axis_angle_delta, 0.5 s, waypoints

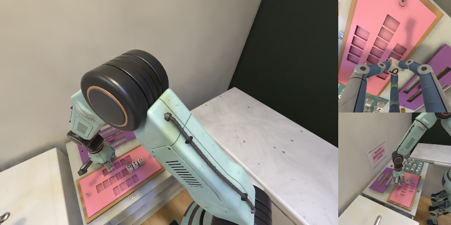R 425 244 901, 1 -1 -100, 100 3 1, 24, tips 0 -20 145, 18 9 146, -17 9 146. Base. Camera 37 165 1544, 56 -39 -73, -57 -82 0

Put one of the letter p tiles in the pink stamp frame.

position: 0.0 0.3 -1.6; rotation: 0.29 -0.10 -0.95 1.4; gripper: 0.9; thumb: 0.0 0.4 -0.2; index: -1.0 -0.4 -0.4; middle: 1.1 -0.3 -0.5
